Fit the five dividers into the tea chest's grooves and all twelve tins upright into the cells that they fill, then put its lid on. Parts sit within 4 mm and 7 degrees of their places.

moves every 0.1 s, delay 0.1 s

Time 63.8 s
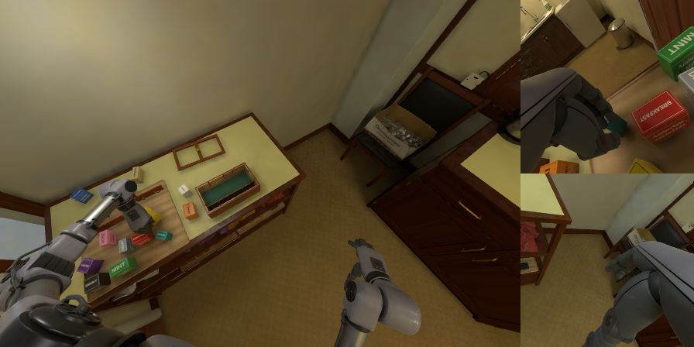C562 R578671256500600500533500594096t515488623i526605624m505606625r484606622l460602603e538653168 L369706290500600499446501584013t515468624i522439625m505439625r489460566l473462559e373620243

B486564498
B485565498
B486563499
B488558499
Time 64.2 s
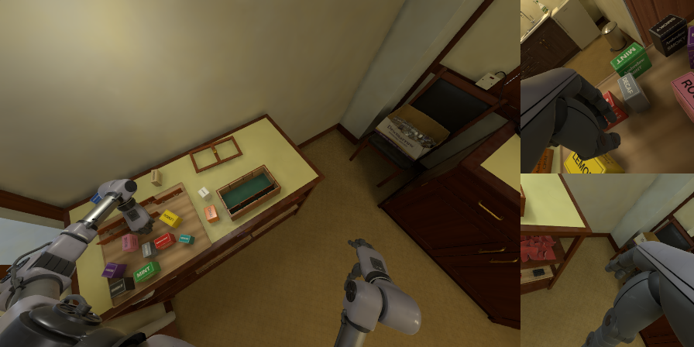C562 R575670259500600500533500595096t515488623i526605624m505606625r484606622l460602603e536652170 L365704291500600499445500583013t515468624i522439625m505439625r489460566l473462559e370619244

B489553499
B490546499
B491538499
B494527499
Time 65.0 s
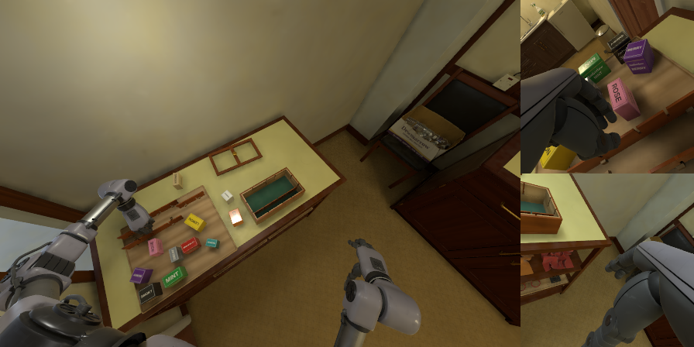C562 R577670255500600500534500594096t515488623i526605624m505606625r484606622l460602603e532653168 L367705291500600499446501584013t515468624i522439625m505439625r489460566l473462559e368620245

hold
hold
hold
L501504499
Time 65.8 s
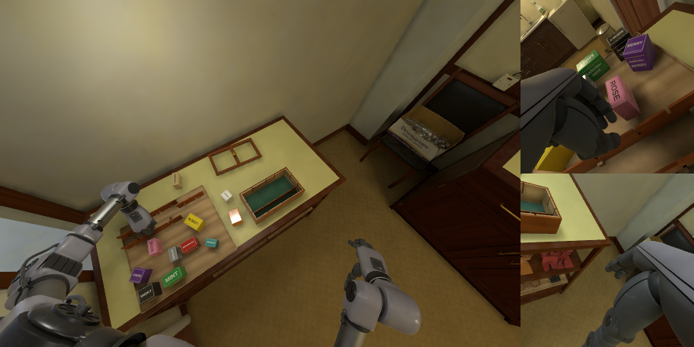C562 R577670255500600500534500594096t515488623i526605624m505606625r484606622l460602603e532653168 L368711290501600499445501584013t515468624i522439625m505439625r489460566l473462559e372625245

L500521500t500498500i500502500m500502500
L500518500t500495500i499505500m500505500
L500514500i499505500m500505500
L500508500t500496500i499506500m500506500
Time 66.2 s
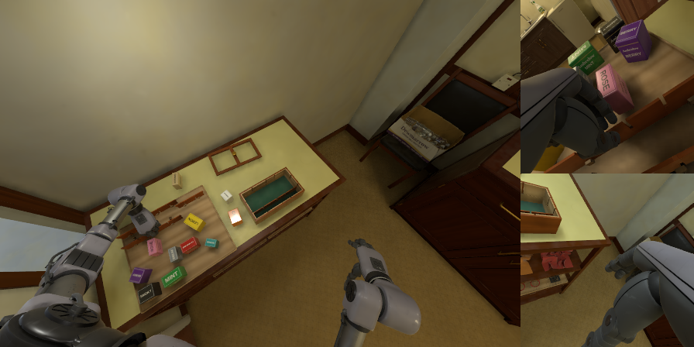C562 R577670255500600500534500594096t515488623i526605624m505606625r484606622l460602603e532653168 L368719290501600499445501584006t515464624i521443626m505443626r489460566l473462559e379630248

L500505500t500496500i499506500m500506500
Lt500496500
Lt501493498i500504498m500503498
Lt503477490i499511494m500510493r500499498l500500498
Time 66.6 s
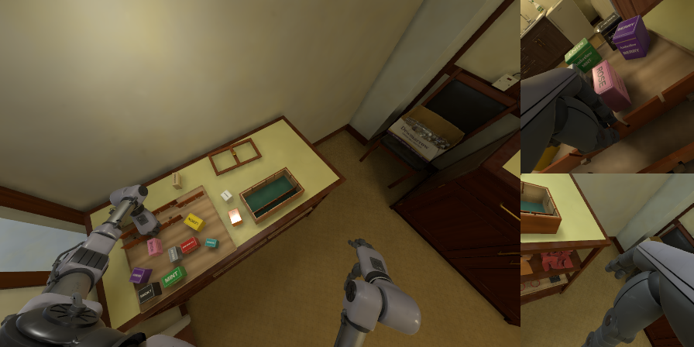C562 R576670255500600500534500594096t515488623i526605624m505606625r484606622l460602603e532653168 L368720290500600499445501584001t514463625i521447626m505447626r489460566l473462559e380631248

Lt506464480i499518490m500516489r500500497
Lt506462477i498520489m500518488l500500497
Lt506463478i498521489m500519488r500500497
L500498500t506464479i498521490r500500497l500500498
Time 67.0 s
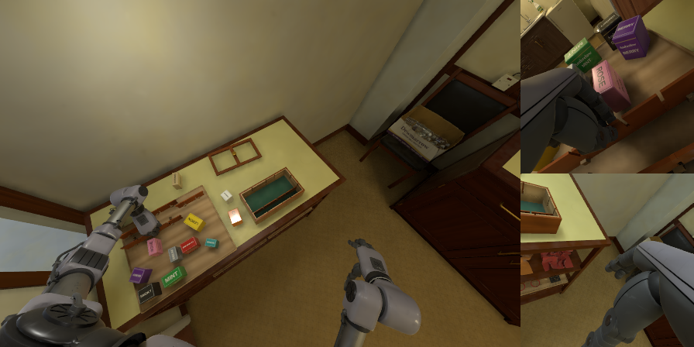C562 R577670255500600500534500594096t515488623i526605624m505606625r484606622l460602603e532653168 L368720290500600499445501584000t514459623i521447625m505447625r489460563l473462557e380631248

L500489501l500500498
L499478501r500500497l500500498
L500465502500498500500
L505455504500494500500t507464479i498522489r500499497l500499498
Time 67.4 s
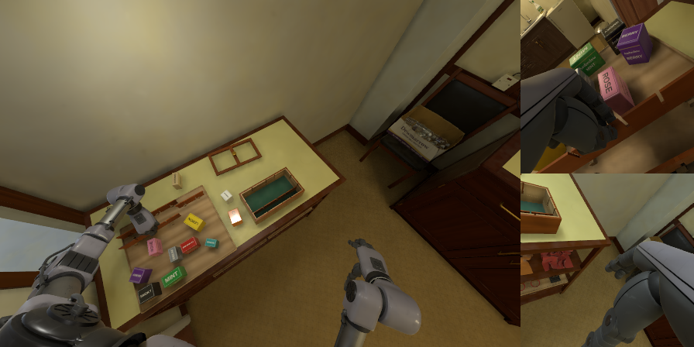C562 R577670255500600500534500594096t515488623i526605624m505606625r484606622l460602603e532653168 L368714290500600500445500584000t514459623i521447625m505447625r489460560l473462554e376628246

L517455511500485499500
L529463518499475498500
L536476522499470498500r500499499l500499498
L538487524499467498500
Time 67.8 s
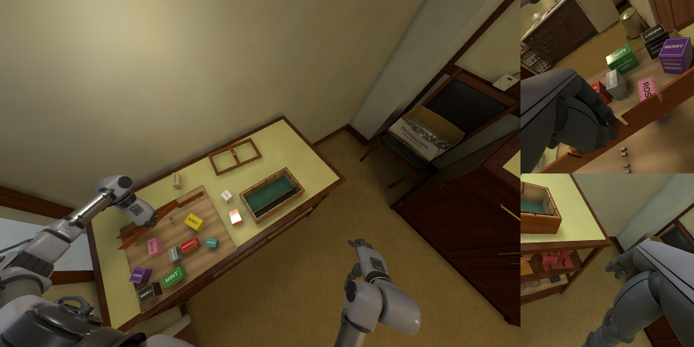C562 R577670255500600500534500594096t515488623i526605624m505606625r484606622l460602603e532653168 L379696297500600499422500562000t514459623i521447625m505447625r488459557l473461553e361610245

L539494524499466498500
L538496524500467498500r500499499l500499499
L538496525500466499500
L538497525500467499500
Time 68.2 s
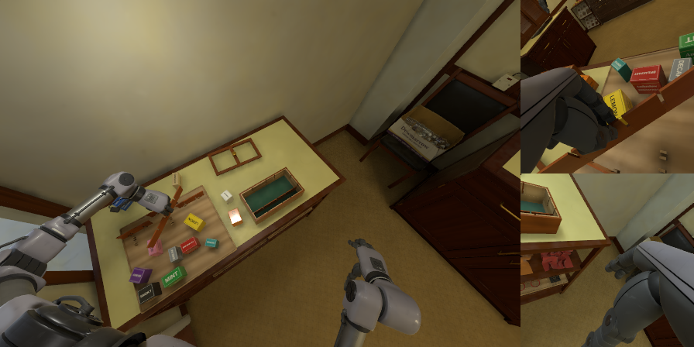C562 R576670255500600500534500594096t515488623i526605624m505606625r484606622l460602603e532653168 L395694307502600498401502517000t514459623i521447625m505447625r488457556l472460551e361609245

L538498524501467499500
L538498524501467499500
L539499524501466499500
L539500524502467499500
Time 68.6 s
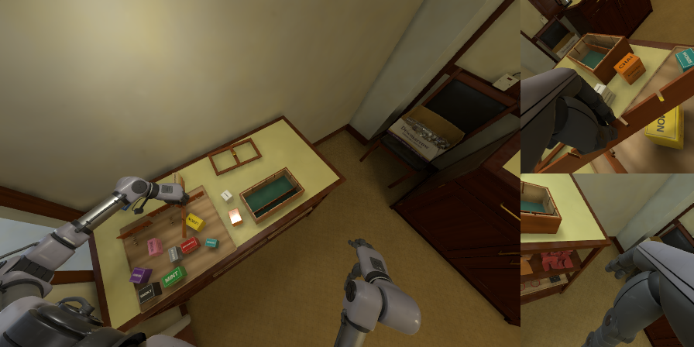C562 R576670255500600500534500594096t515488623i526605624m505606625r484606622l460602603e532653168 L410693316502600499403502475000t514459623i521447625m505447625r488457556l472460551e362613242

L539500524502466499500
L539500525502466499500
L539501526502466499500
L540502526502466500500
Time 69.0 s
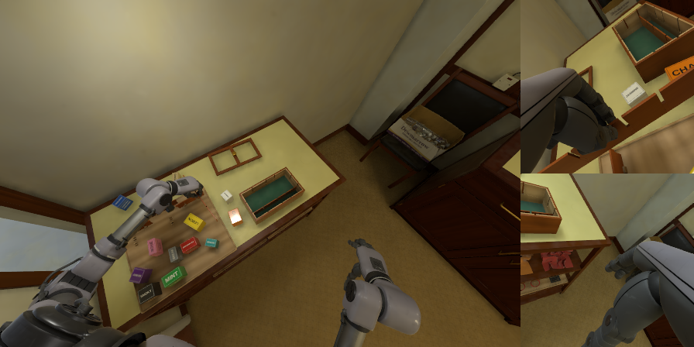C562 R577670255500600500534500594096t515488623i526605624m505606625r484606622l460602603e532653168 L428693328504600502431504427000t514459623i521447625m505447625r488457556l472460551e384638234

L539502525502466500500
L540503525502466500500
L540503524501466501500
L540503524501467501500
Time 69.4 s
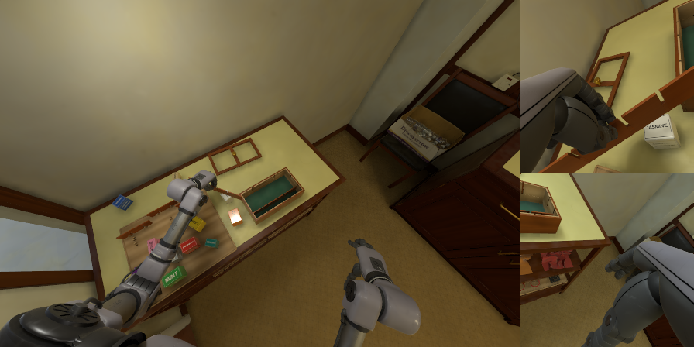C562 R577670255500600500534500594096t515488623i526605624m505606625r484606622l460602603e532653168 L442694337503600505468505405000t514459623i521447625m505447625r488457556l472460551e410651233

L540504524501467501500
L538504523501469501500
L533503520501473501500
L527503516501479502500
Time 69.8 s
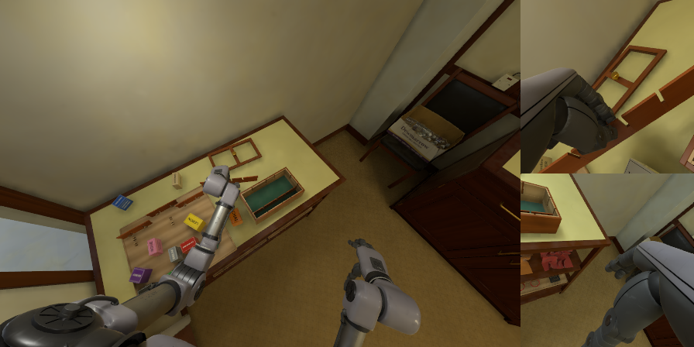C562 R577670255500600500534500594096t515488623i526605624m505606625r484606622l460602603e532653168 L458696347501600506515506401000t514459623i521447625m505447625r488457556l472460551e442653239

L519504510501485502500
L513504507501490501500
L506503503501495500500
hold
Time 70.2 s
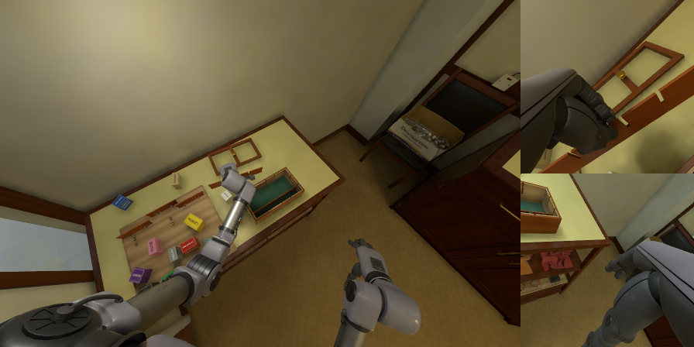C562 R577670255500600500534500594096t515488623i526605624m505606625r484606622l460602603e532653168 L465698351498600507534507406000t514459623i521447625m505447625r488457556l472460551e454650245

hold
hold
B501496500
B502485500
B503470500
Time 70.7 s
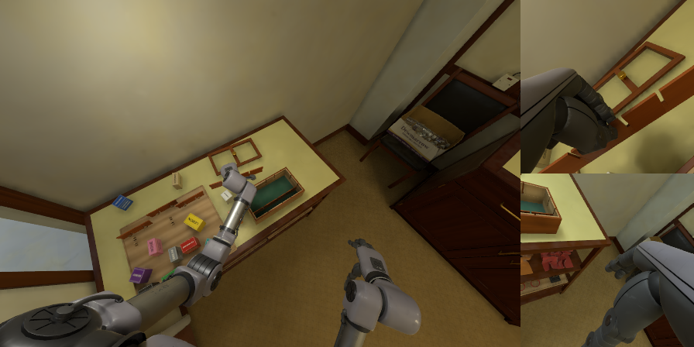C562 R577670255500600500534500594096t515488623i526605624m505606625r484606622l460602603e533653168 L465698351498600507535507406000t514459623i521447625m505447625r488457556l472460551e455650246

B505456500
B506447501
B507444501
B507443500
